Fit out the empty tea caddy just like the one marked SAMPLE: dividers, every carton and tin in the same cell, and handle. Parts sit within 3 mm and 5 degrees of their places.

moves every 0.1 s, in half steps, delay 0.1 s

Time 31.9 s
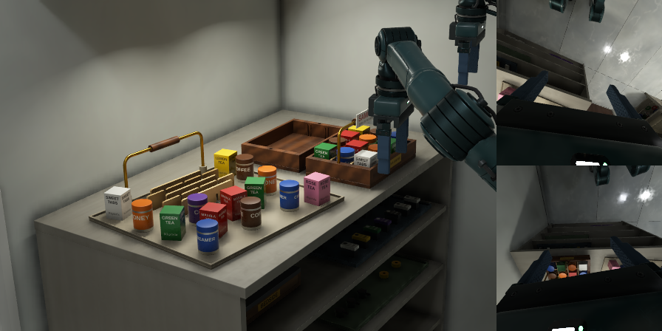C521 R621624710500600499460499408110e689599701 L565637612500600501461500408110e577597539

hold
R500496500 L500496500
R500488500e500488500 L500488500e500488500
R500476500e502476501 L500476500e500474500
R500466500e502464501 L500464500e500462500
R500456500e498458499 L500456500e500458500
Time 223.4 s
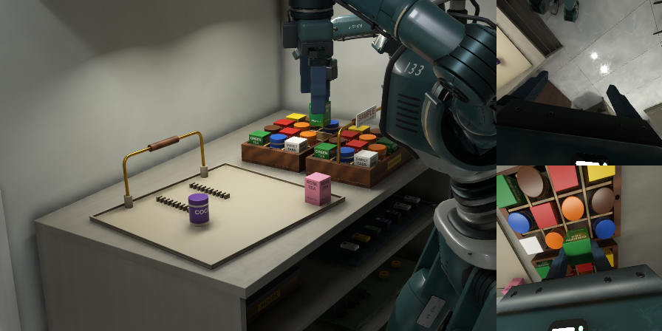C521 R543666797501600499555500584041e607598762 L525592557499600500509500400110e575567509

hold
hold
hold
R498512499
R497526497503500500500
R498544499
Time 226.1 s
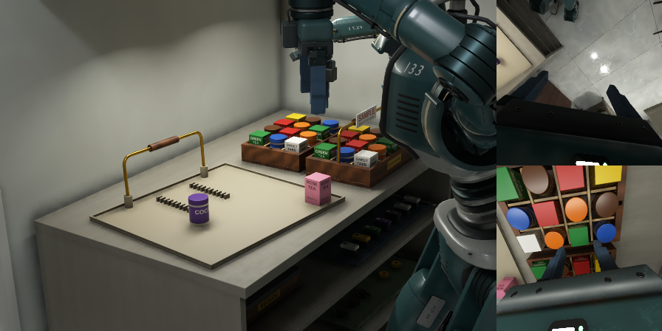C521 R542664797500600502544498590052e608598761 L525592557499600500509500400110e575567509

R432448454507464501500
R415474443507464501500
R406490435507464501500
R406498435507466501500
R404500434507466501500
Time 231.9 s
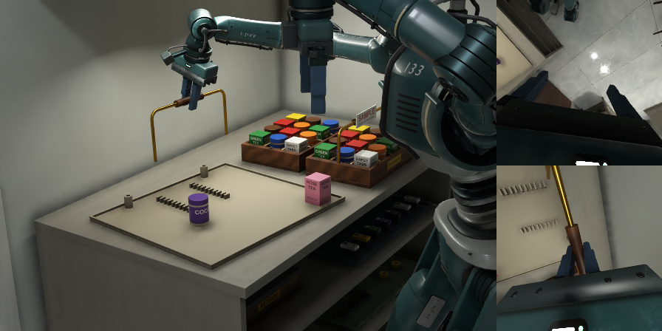C521 R460647746479596517425473560017e544609753 L525592557499600500509500400110e575567509

R589500571500496500500
R588500572502496501500
R588500572502496501500
R588500572
R588498572500496500500
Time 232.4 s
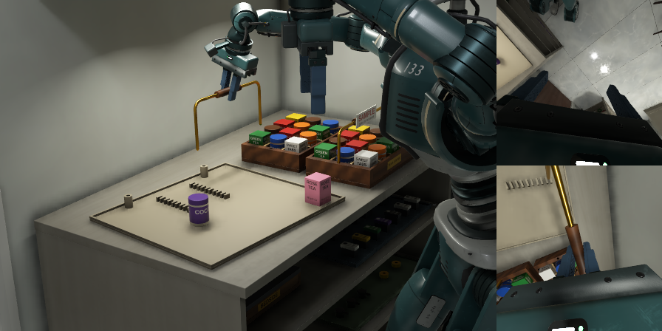C521 R483647765477596517423471557017e570606764 L525592557499600500509500400110e575567509

R588498572e594484505
R588498572502496501500e589490498
R588500572e583488493
R589500571501496498500e576488490
R589502571501496498500
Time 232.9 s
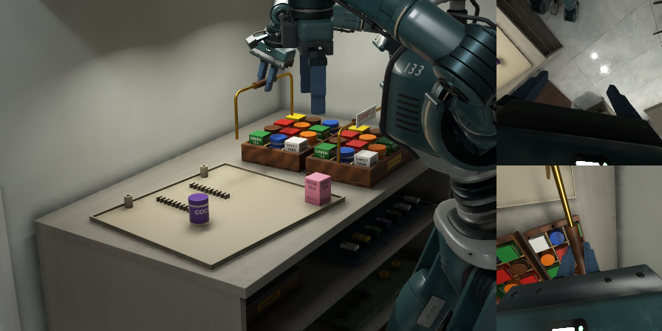C521 R506647785475595517422470554017e594601765 L525591557499600500509500400110e575567509

R583506569502498501500
R563514552
R539520532
R517514514501498498500
hold
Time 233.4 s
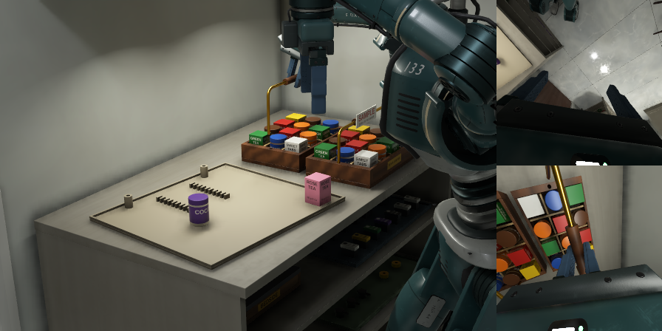C521 R524650800475595517421470553017e608600762 L525591557499600500509500400110e575567509

R500500500500500500500
hold
hold
R499504502
R497508500
R497510500498500499500
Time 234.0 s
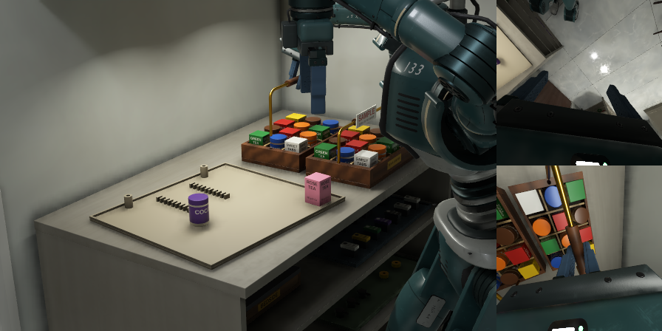C521 R525651801475595517420470552017e608599761 L525592557499600500509500400110e575567509

R499510502
R500510500
R501512498
R501512498
R500510500
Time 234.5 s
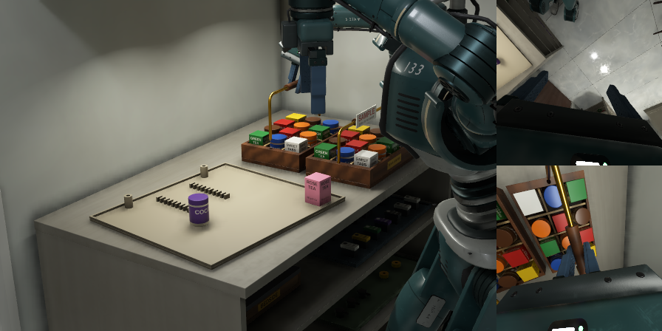C521 R525654801476596516420471552017e608600762 L525592557499600500509500400110e575567509

R500510500
R500510500
R500512500
R500512500
R500510500
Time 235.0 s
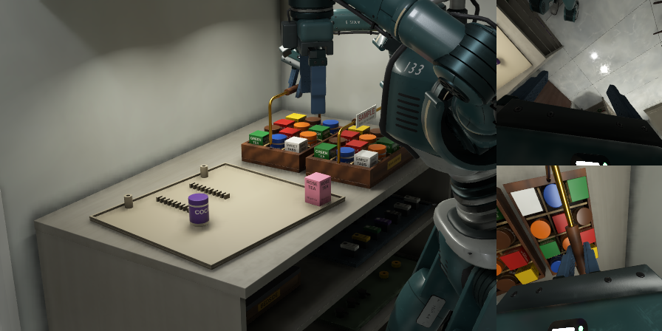C521 R525657801476596516420471553017e607600762 L525592557499600500509500400110e575567509

R500510500
R500510500
R500512500
R500510500
R500510500
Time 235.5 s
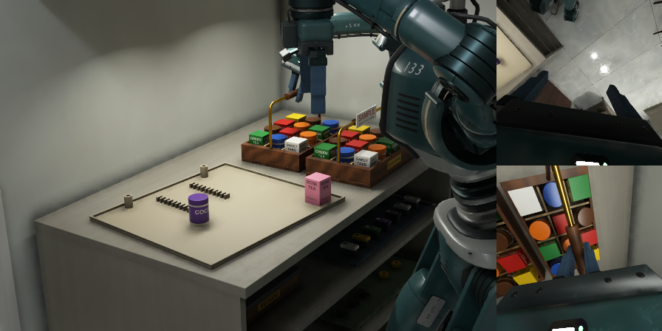C521 R525660801476596516420471553017e607600762 L525592557499600500509500400110e575567509

R500510500
R500512500
R500512500
R498510499
R500510497
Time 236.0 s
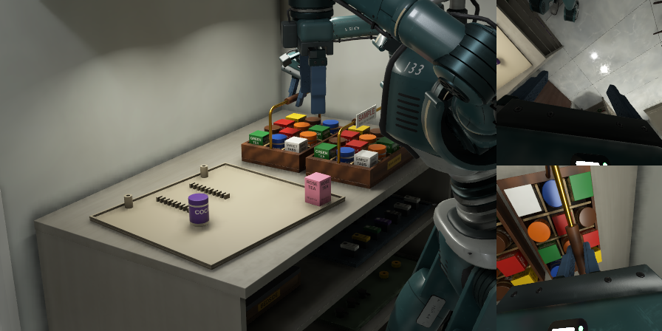C521 R525663801476596516420471553017e607600762 L525592557499600500509500400110e575567509

R500510500e500506500
R500512500e499512502
R500510500499500502500e500504500
R500510500e500500500
R500512500
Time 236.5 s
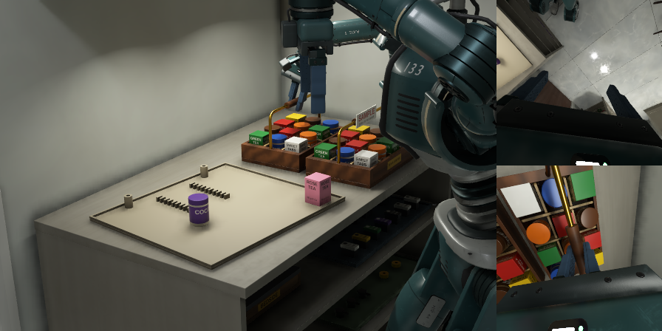C521 R525666801475596516420470553017e607601762 L525591557499600500509500400110e575567509

R498510499
R500510500
R500510500
R500510500
R500508500
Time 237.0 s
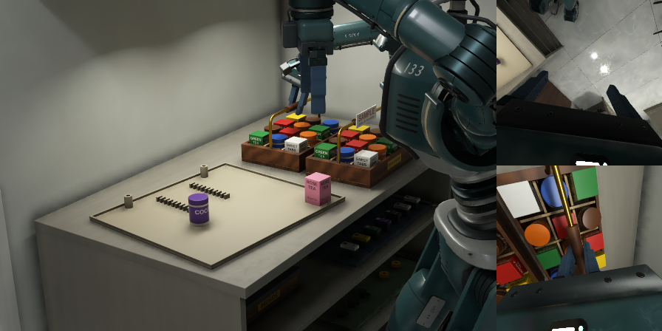C521 R525669801475595516420470553017e606601762 L525591557499600500509500400110e575567509

hold
hold
R499502502
hold
hold
hold
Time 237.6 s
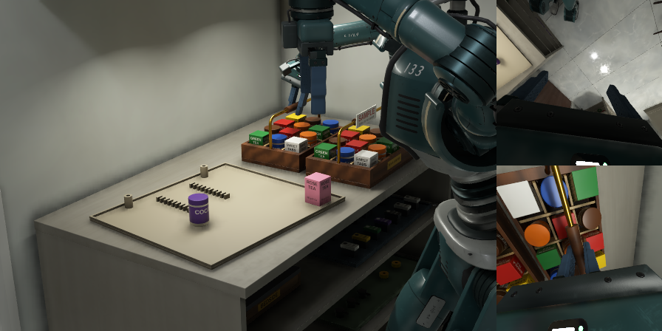C521 R524669801476596516420471553017e606601762 L525592557499600500509500400110e575567509

R500500500500500500500
hold
hold
hold
R500500500500500500531
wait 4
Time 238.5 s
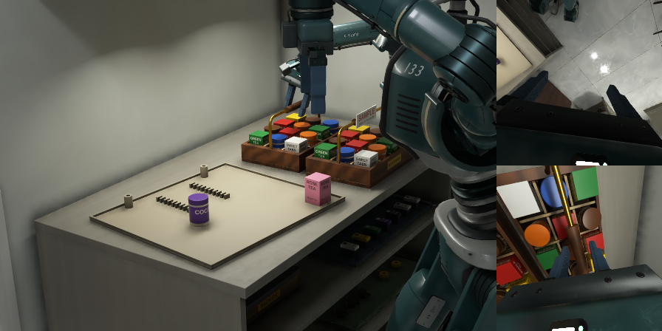C521 R524669801476596516420471553041e606601762 L525592557499600500509500400110e575567509

hold
R500498500
R505488497
R511474493
R515452491
R516434490
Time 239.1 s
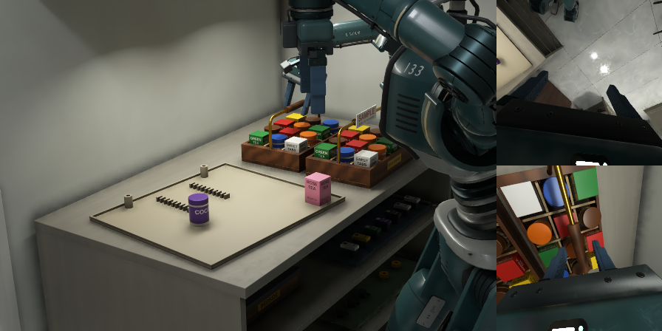C521 R525667800476596516420471553048e607600762 L525592557499600500509500400110e575567509

R512418492
R507410495e511500496
R503410497
R500418500
R500436500
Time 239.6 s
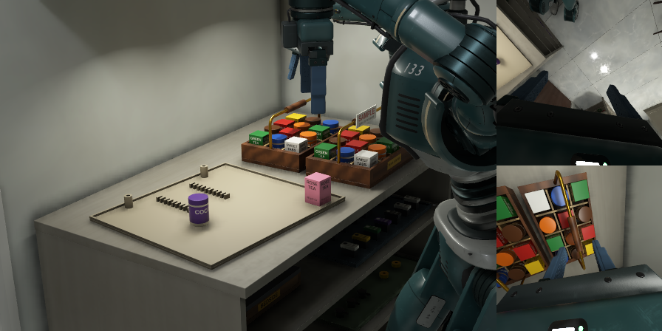C521 R528645798475596516420470553048e611599760 L525591557499600500509500400110e575567509

R500458500
R500480500
hold
hold
hold
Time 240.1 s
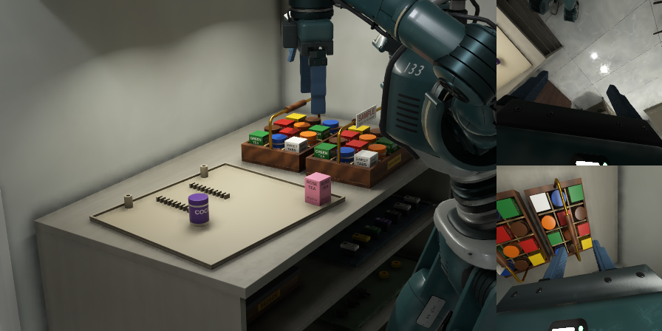C521 R528635798476596516420471552048e610597761 L525592557499600500509500400110e575567509

hold
hold
hold
hold
hold
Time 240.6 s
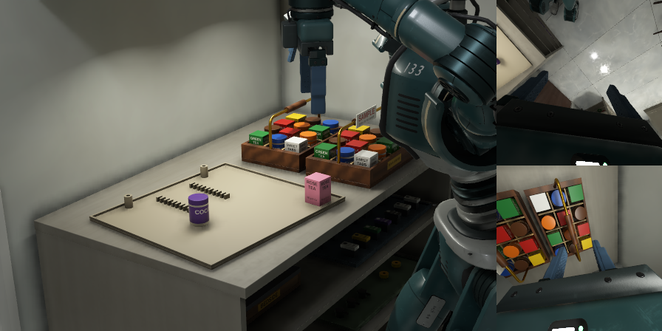C521 R528635798476596516420471552048e610597761 L525592557499600500509500400110e575567509

hold
hold
hold
hold
hold
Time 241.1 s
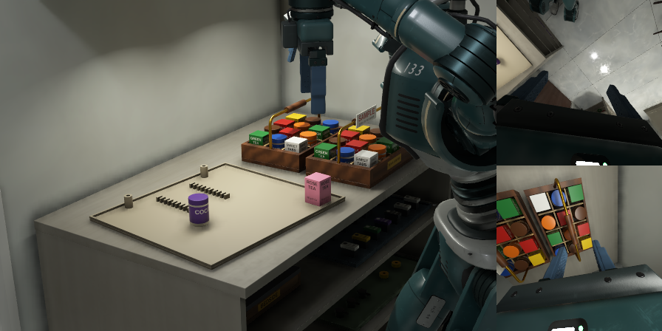C521 R528635798476596516420471552048e610597761 L525592557499600500509500400110e575567509

done
